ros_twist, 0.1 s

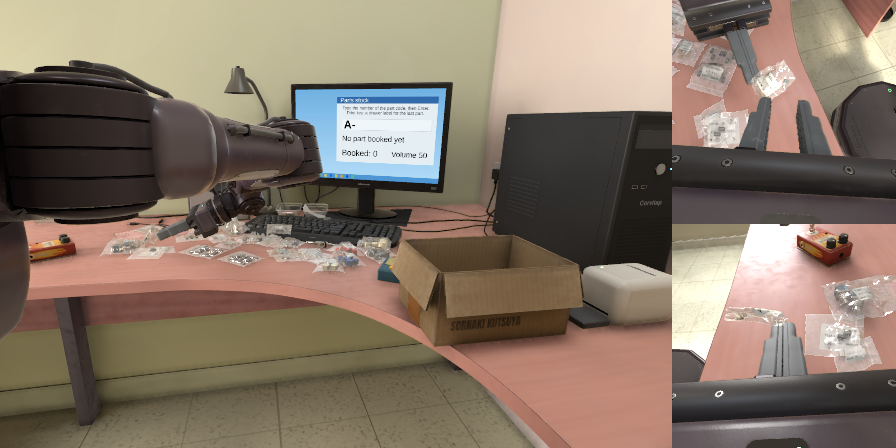R 621 -77 68, -13 92 -38, 99 14 0, 0. L 602 18 142, -24 -73 -64, -95 31 0, 24. Camera -236 -384 321, 96 -10 -26, -10 -99 1

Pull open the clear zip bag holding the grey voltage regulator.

right_twist: {linear: {x: 0.000, y: 0.000, z: 0.000}, angular: {x: 0.00, y: 0.00, z: 0.00}}
right_gripper: {position: 0.002}
left_twist: {linear: {x: 0.000, y: 0.000, z: 0.000}, angular: {x: 0.00, y: 0.00, z: 0.00}}
left_gripper: {position: 0.024}
